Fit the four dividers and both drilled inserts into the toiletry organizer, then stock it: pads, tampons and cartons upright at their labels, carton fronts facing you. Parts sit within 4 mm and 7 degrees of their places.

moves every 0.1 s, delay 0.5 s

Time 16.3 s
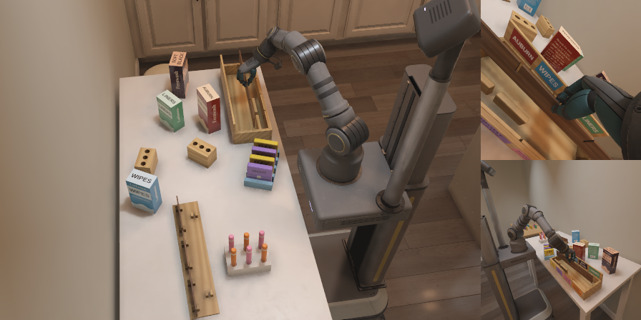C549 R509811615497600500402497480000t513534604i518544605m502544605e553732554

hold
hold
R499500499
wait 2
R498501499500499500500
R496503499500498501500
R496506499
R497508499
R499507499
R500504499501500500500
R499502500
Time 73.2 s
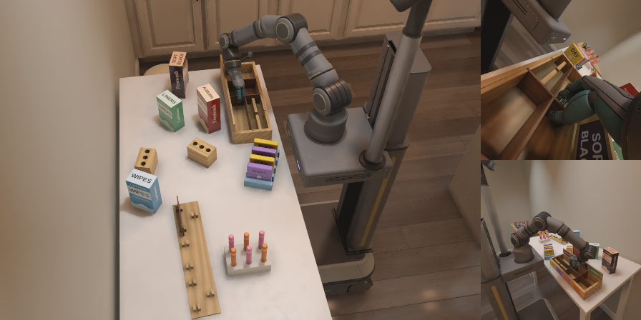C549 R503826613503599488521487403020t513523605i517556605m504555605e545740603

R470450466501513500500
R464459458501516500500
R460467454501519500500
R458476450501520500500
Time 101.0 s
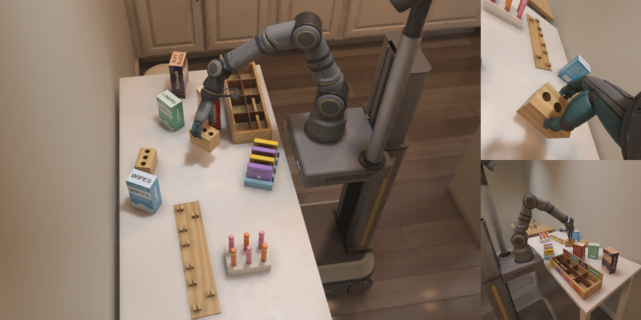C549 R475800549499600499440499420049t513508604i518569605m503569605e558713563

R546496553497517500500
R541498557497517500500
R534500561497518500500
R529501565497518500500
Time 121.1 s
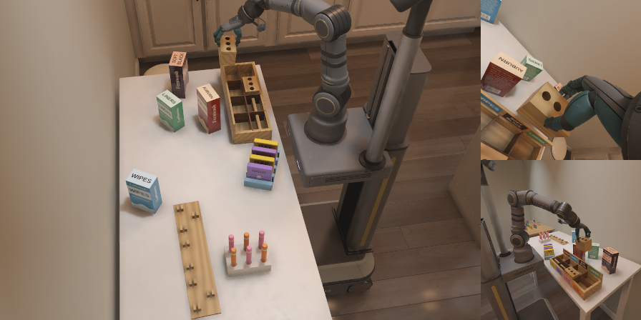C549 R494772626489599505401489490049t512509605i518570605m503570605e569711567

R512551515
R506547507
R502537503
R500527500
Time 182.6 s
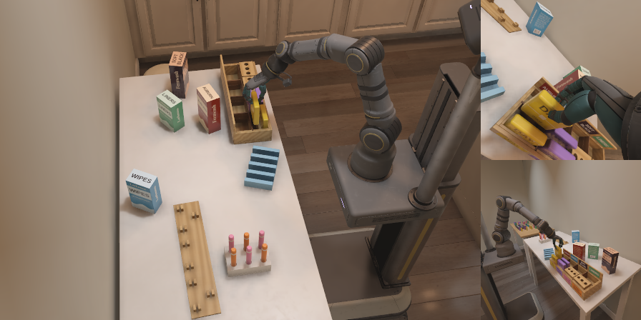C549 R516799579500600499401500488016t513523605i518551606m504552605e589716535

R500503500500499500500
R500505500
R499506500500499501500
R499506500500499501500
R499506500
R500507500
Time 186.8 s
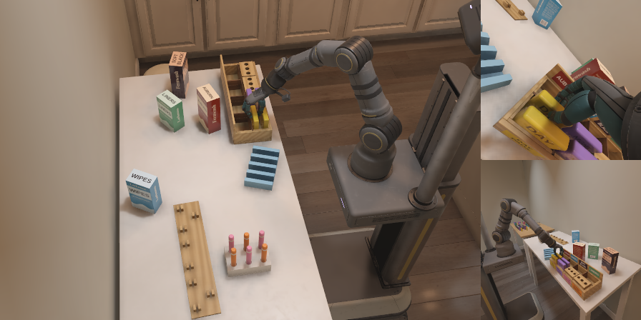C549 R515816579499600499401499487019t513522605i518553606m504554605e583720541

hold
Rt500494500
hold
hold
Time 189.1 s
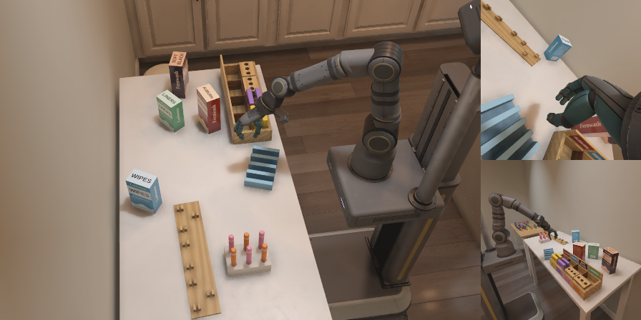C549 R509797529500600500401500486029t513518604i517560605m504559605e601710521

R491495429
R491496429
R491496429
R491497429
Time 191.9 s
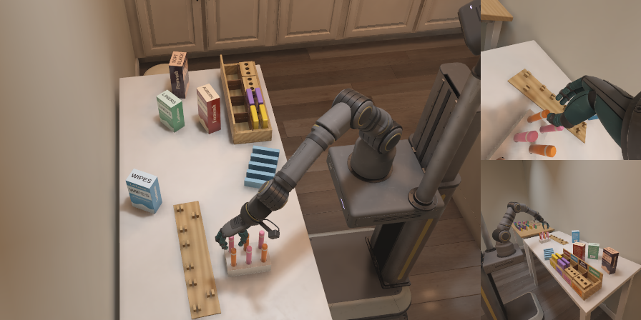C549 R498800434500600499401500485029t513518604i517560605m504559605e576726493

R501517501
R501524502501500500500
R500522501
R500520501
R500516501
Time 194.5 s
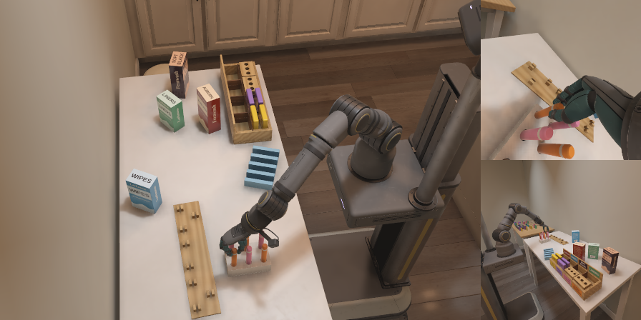C549 R498811434500600500401500485011t512524605i517547606m504547606e574729490

hold
R500487501
R499474501
R499460501
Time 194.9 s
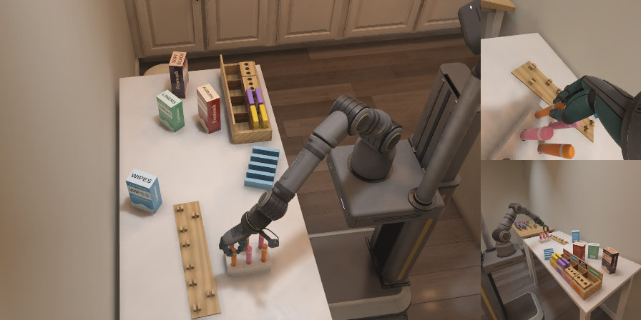C549 R498811434500600500401500485009t513527604i518548605m504548605e574729490

R500453502
R500446503
R500438505
R501435510
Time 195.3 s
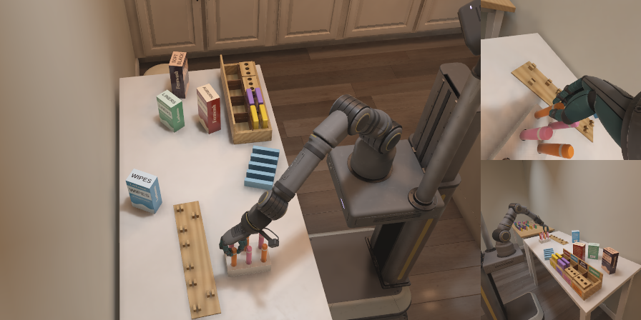C549 R498808434500600500401500485009t513526604i519547605m504548605e575728490

R503435516
R505442526
R507450535
R510462547
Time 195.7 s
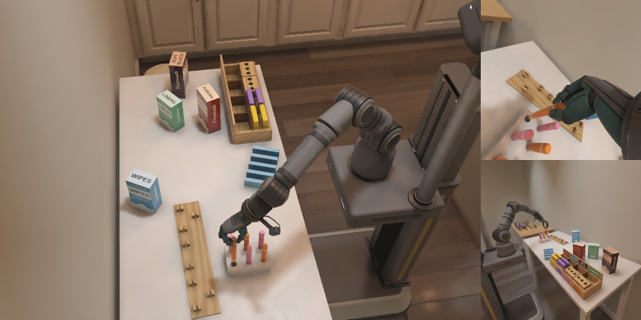C549 R498792435500600500401500485009t513526604i519547605m504548605e578724494

R512472557
R514482565
R514488569
R514493571
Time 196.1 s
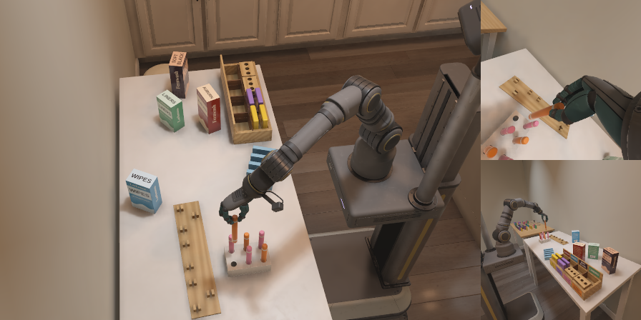C549 R499772441500600500401500484009t513526604i519547605m504548605e583718501

R514496571500501500500
R514498571
R514499571
R514499571
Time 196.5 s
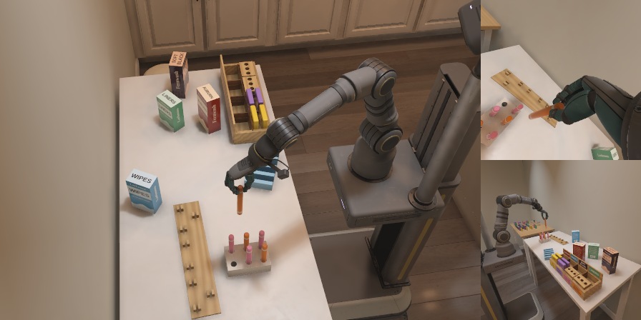C549 R504764461500600500401500484009t513526604i519547605m504548605e595712511

R514499571
R515500571501500499500
R515500571
R515500571
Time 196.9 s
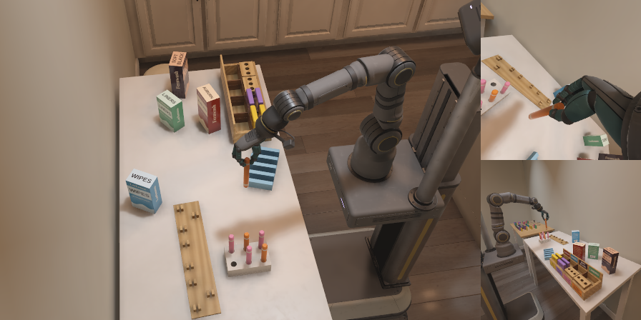C549 R508763484500600499401500485009t513526604i519547605m504548605e608710517

R514500571
R514500571
R514501571
R514500571501501500500
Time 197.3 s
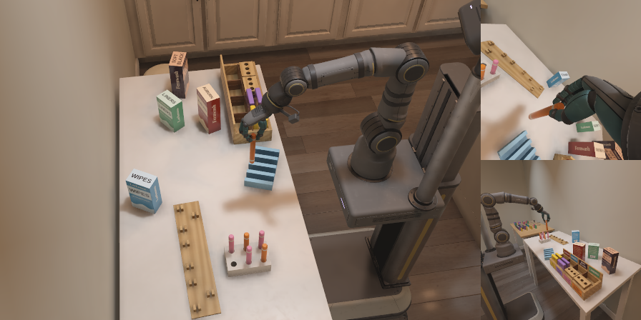C549 R513763507500600500401500485009t513526604i519547605m504548605e616710520

R514500570
R514500570
R514500570
R514500571
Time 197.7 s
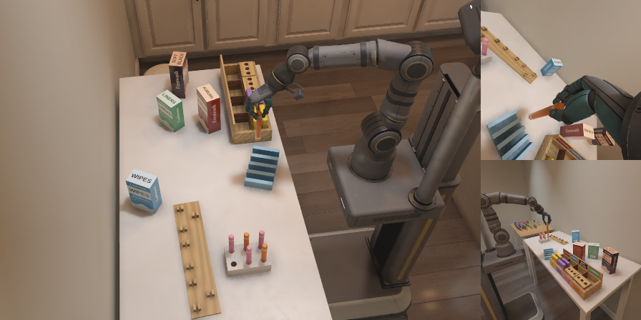C549 R518763530500600499401500485009t513526604i519547605m504548605e620710523

R514500571
R515501571
R515501570
R515501570500500499500
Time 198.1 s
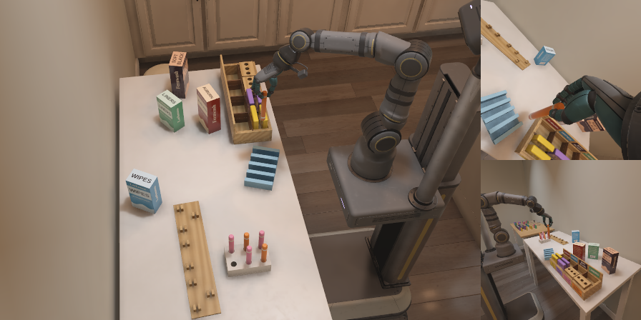C549 R523763552500600500401500485009t513526604i519547605m504548605e618710524

R514500570
R514501570
R514502571
R514505570
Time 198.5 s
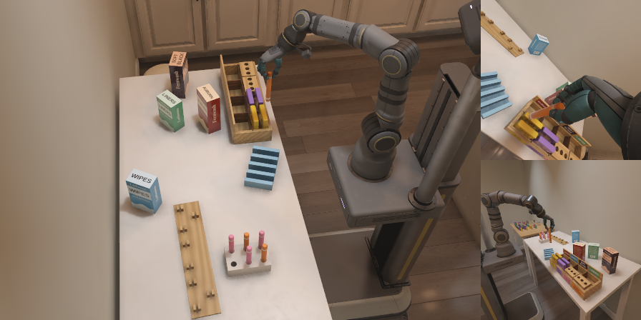C549 R528763576500600500401500485009t513526604i519547605m504548605e606710525

R514508570
R514513566
R513518560
R511527550
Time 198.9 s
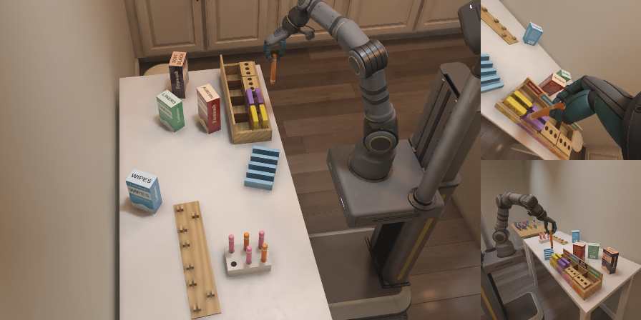C549 R532763598500600500401500485009t513526604i519547605m504548605e586716533

R509535539501501501500
R506540526
R503540515
R501534507e493510504
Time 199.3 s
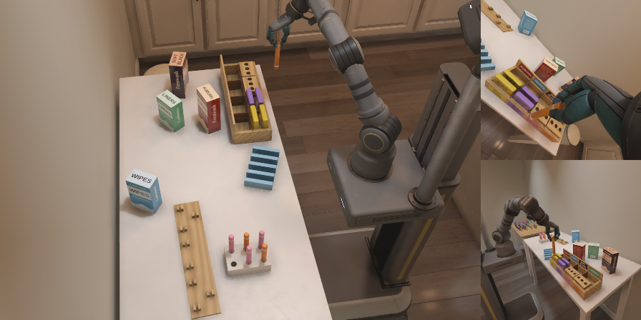C549 R537767620501600499401501485009t513526604i519547605m504548605e579728552

R500527503
hold
R499507499
hold
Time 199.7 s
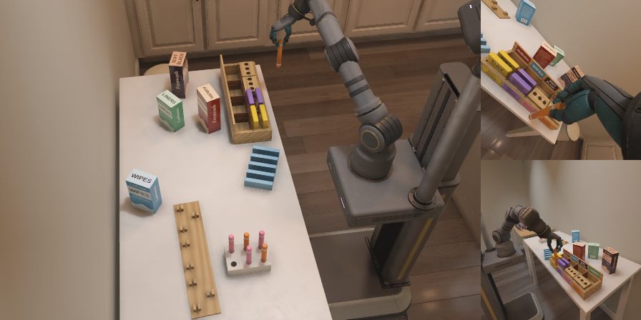C549 R539779631500600500401500485009t513526604i519547605m504548605e579736561

hold
hold
hold
hold
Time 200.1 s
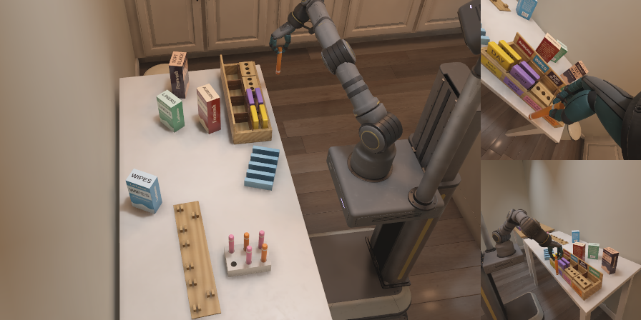C549 R539786632500600500401500486009t513526604i519547605m504548605e578738562

hold
R500500498
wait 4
B503497500
Rt501511497i499494498 B510489500
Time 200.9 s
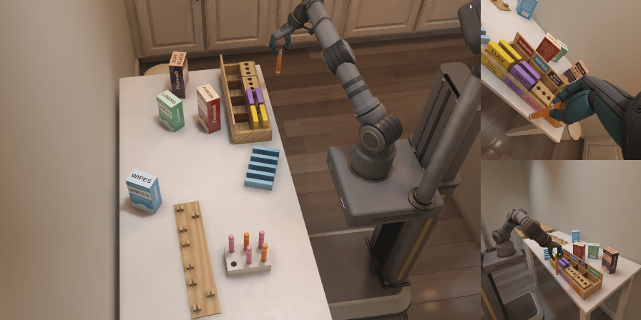C549 R539786632500600500401500486009t513526604i519547605m504548605e577737561

B521477500
B531466500
B538459500
B541456500
B540457500
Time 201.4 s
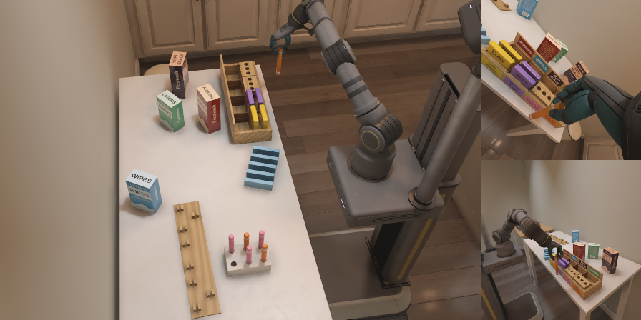C549 R539786632499600500401500486009t513526604i519547605m504548605e576737562

B535463501
R500499499 B526472501
B515484500
R502498498500500500500
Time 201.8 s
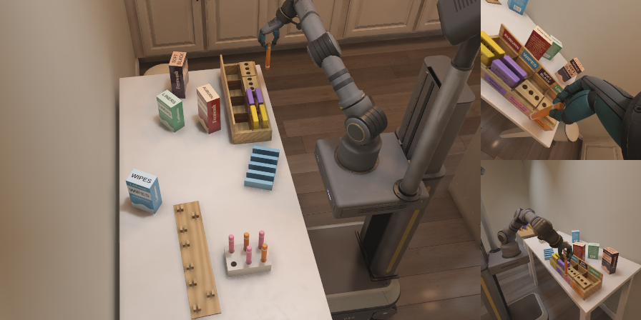C549 R524786644500600500401500486009t513526604i518548605m503548605e560737575

R502498498
hold
hold
hold
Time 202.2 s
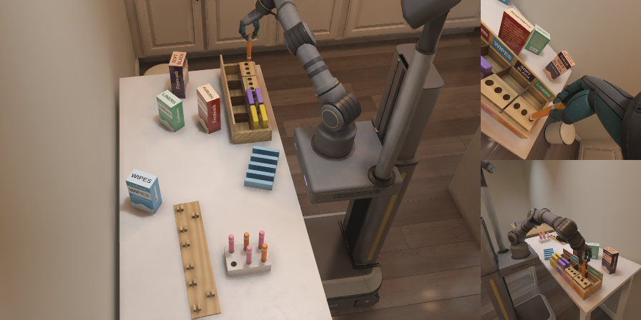C549 R509786656500600500401500486009t513526604i518548605m503548605e547737585

hold
hold
R500501499
R499503499
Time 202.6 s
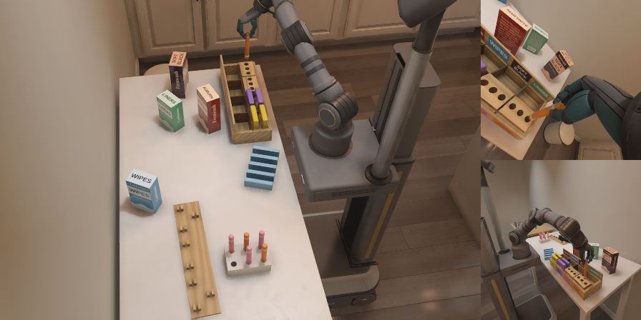C549 R509786656500600500401500486009t513526604i518548605m503548605e547738586

R499505499
R499506500
R499507500
R499507500501500500500
R499507500
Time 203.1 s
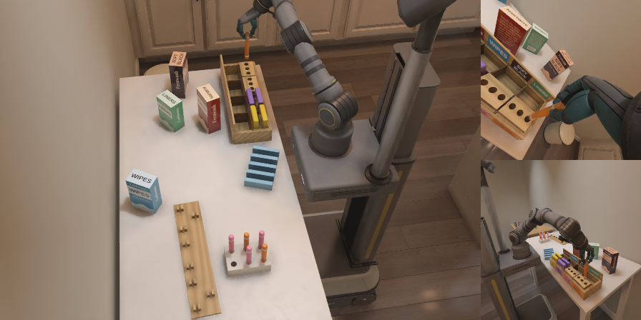C549 R509786656500600500401500486009t513526604i518548605m503548605e547737586

R499506500
R499506500
R499506499
R499506499
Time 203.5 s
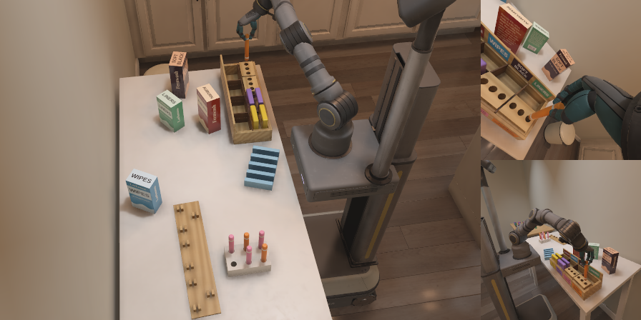C549 R509788656500600500401500486009t513526604i518548605m503548605e547738586

R499506499
R499506500
R499507500
R499507500
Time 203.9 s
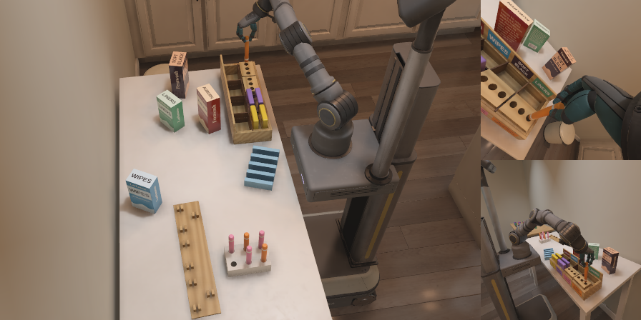C549 R509791656500600501401500486009t513526604i518548605m503548605e547738586

R500507499
R500507499
R500507499
R499507500
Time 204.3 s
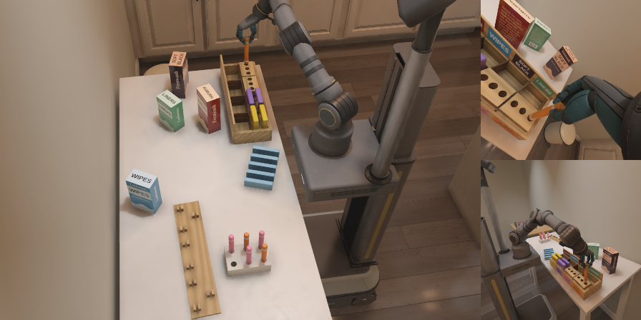C549 R509793656500600501401500486009t513526604i518548605m503548605e546739586

R499507500
R499507500
R500508499
R500507499
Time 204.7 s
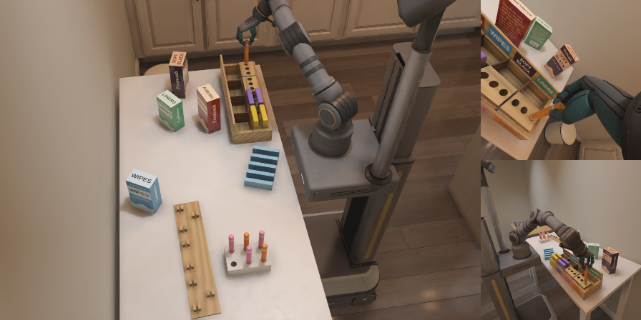C549 R509795656500600501401500486009t513526604i518548605m503548605e546739586

R500507499
R499507500
R499508500
R499508500
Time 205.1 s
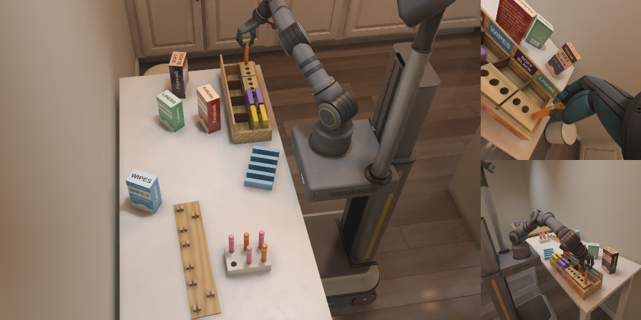C549 R509798656500600501401500486009t513526604i518548605m503548605e546740586

R500507499
R500507499
R500507499
R499507500
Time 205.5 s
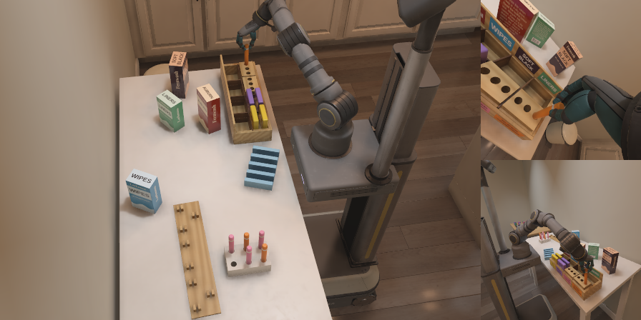C549 R509800656500600501401500486009t513526604i518548605m503548605e545740586

R499507500
R500507500
R500507499
R500508499
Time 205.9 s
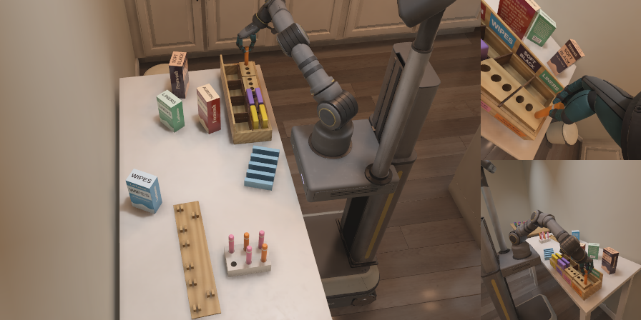C549 R509803656500600501401500486009t513526604i518548605m503548605e545741587

R500508499
R499507500
R499507500
R499507500
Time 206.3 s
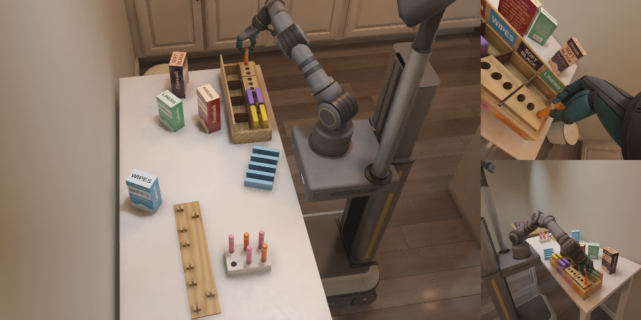C549 R509805656500600501401500486009t513526604i518548605m503548605e545741587

R500507499
R500506499
hold
hold
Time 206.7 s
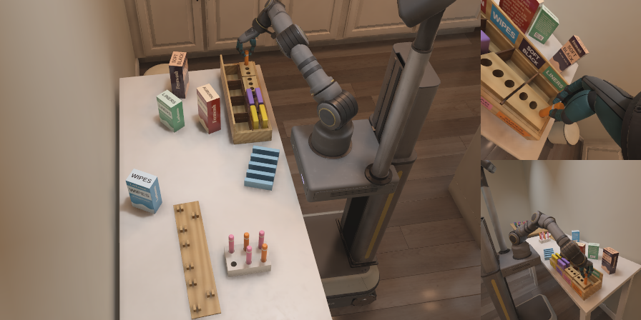C549 R509808656500600501401500486009t513526604i518548605m503548605e544742587

hold
Rt500505499i499497499m500498499
Rt500499500i500501500m500501500
hold
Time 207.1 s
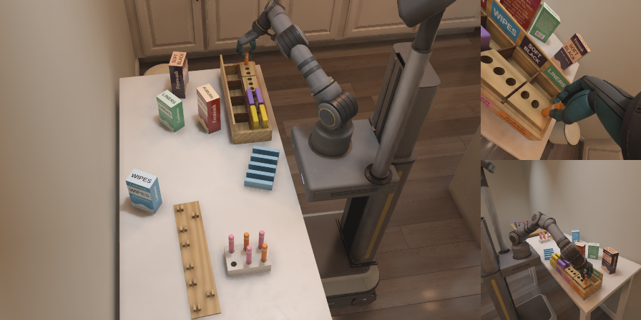C549 R509810656500600501401500486009t513526605i518548605m503548605e544743588

Rt500499500i500502500m500502500
Rt500498500i500502500m500502500
Rt500497500i500504500m500504500
Rt500494500i500508500m500508500
Rt500496500
Rt500499500
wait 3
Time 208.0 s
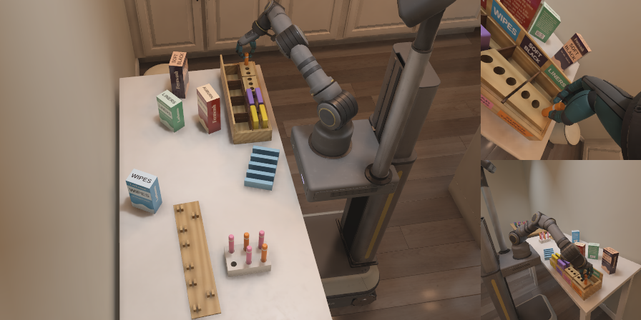C549 R509810656500600501401500486016t513523605i518552605m503552605e544743588

hold
R500487500t500498500i500502500m500502500
R500474499
R499464497e501488492
R497463491e500485488
R492466479e498479478
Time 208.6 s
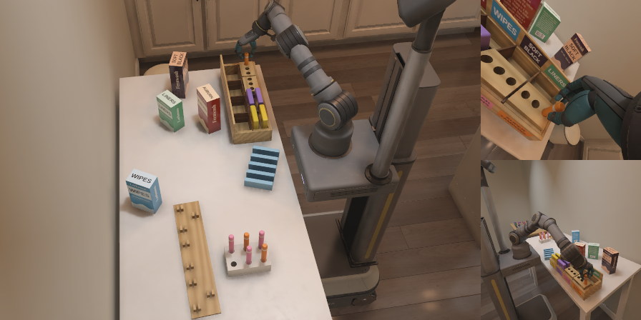C549 R509810656500600501401500486025t513521605i518558605m503558605e544743588

R488469465e498471467
R483473451e499464456
R481478440e503462449
R479483434e509462447
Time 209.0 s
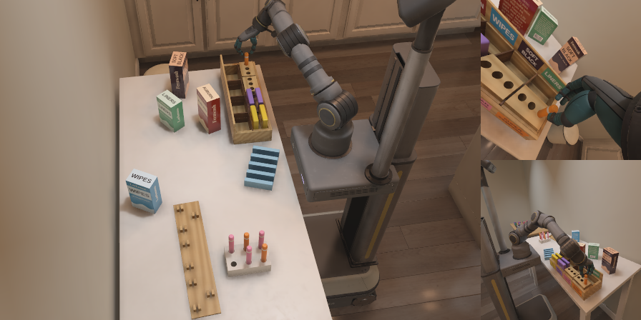C549 R509802656500600501401500486028t513519605i518560605m503560605e545740585

R479487432500499500500e516465448
R479490431e523469452
R480492431e530472457
R480494430
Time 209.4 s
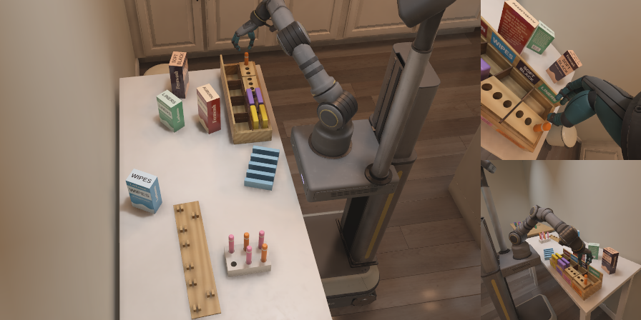C549 R505793645500600501401500486028t513519605i518560605m503560605e544729573

R481494430
R481496429
R483496429
R484497429
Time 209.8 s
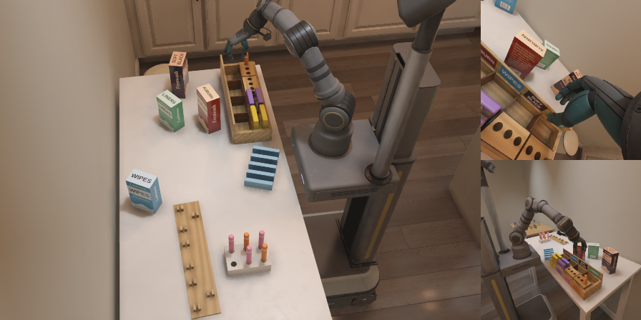C549 R498788623499600502401500486028t513519605i518560605m503560605e551718556

R485497429
R486497429499499501500
R488498429
R490498429
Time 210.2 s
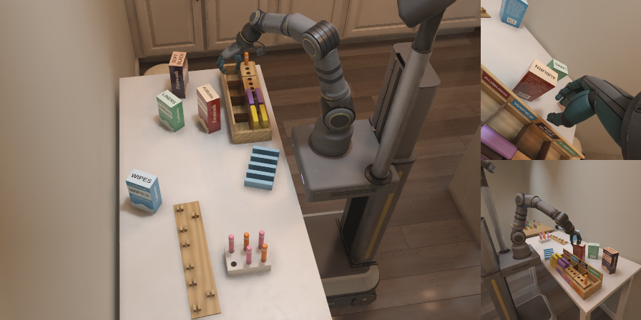C549 R493787602500600501401500486028t513519605i518560605m503560605e562713549

R491498428
R492498427
R494498427
R496499427
